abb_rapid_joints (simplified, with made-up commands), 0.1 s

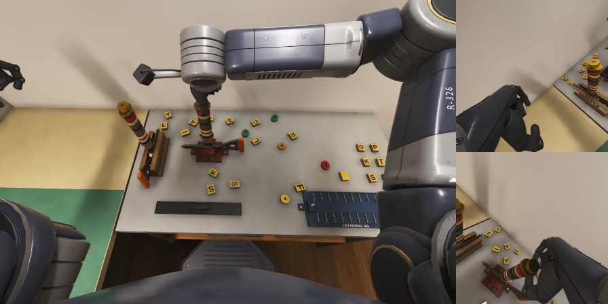R joints 6 104 -93 95 67 -80 84, 467 74 1019, 0 -1 -100, 99 16 -1, 19, tips 17 23 107, 17 69 108, 7 44 64, -10 43 56, -22 41 51. L joints 85 75 -46 83 84 -97 -18, 419 499 1078, -1 -9 -100, -98 18 0, 26, tips 16 -19 107, 16 -75 108, 6 -44 74, -10 -40 66, -21 -39 59. Torso joints 560. Base. Head 1 60. Camera 100 3 1404, 50 1 -87, 2 -100 0
T_ROB_R: MoveAbsJ [5.6,104.5,-93.5,95.1,67.4,-80.0,84.0], v10, fine, tool0;
T_ROB_R: g_MoveTo 18.7;
T_ROB_R: Set_thumb [16.9,23.1,107.3];
T_ROB_R: Set_index [17.1,69.2,107.6];
T_ROB_R: Set_middle [6.7,44.3,63.8];
T_ROB_R: Set_ring [-10.0,42.5,56.1];
T_ROB_R: Set_little [-21.6,40.9,51.1];
T_ROB_L: MoveAbsJ [85.2,74.7,-45.9,82.8,84.0,-96.7,-18.2], v10, fine, tool0;
T_ROB_L: g_MoveTo 25.8;
T_ROB_L: Set_thumb [16.4,-18.7,106.7];
T_ROB_L: Set_index [16.4,-75.4,108.1];
T_ROB_L: Set_middle [6.2,-43.6,74.2];
T_ROB_L: Set_ring [-9.9,-39.9,66.0];
T_ROB_L: Set_little [-21.1,-39.2,59.4];
Set_torso [559.8];
Set_base [0.0,0.0,0.0];
Set_head [0.9,60.0];

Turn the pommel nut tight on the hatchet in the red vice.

T_ROB_R: MoveAbsJ [14.2,101.4,-90.5,97.0,71.2,-65.2,56.6], v400, fine, tool0;
T_ROB_R: g_MoveTo 21.0;
T_ROB_R: Set_thumb [16.3,22.0,106.3];
T_ROB_R: Set_index [16.3,72.8,107.3];
T_ROB_R: Set_middle [6.7,42.6,70.1];
T_ROB_R: Set_ring [-10.0,40.8,61.7];
T_ROB_R: Set_little [-21.8,39.4,55.8];
T_ROB_L: MoveAbsJ [85.3,74.6,-45.9,82.8,83.9,-96.6,-18.4], v10, fine, tool0;
T_ROB_L: g_MoveTo 25.4;
T_ROB_L: Set_thumb [16.2,-19.1,107.5];
T_ROB_L: Set_index [16.8,-75.4,108.1];
T_ROB_L: Set_middle [6.2,-43.7,73.9];
T_ROB_L: Set_ring [-9.9,-39.8,66.0];
T_ROB_L: Set_little [-20.8,-39.3,59.4];
Set_torso [560.9];
Set_base [0.0,0.1,0.0];
